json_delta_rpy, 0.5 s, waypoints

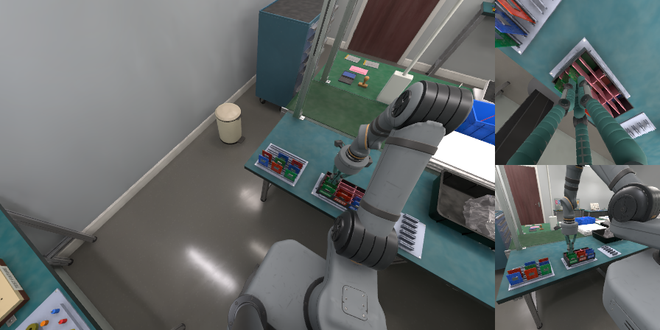R 533 102 847, 0 0 -100, 100 -1 0, 5. Base. Camera -2 207 1584, 45 30 -84, 56 -83 0

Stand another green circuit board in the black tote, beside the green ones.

{"arm": {"position": {"x": 0.6, "y": 0.4, "z": -5.4}, "rotation": {"roll": 0.1, "pitch": 0.0, "yaw": 0.2}, "grip": 0.16}, "base": {"forward": 0.0, "left": -0.7, "turn_left": 0.0}}
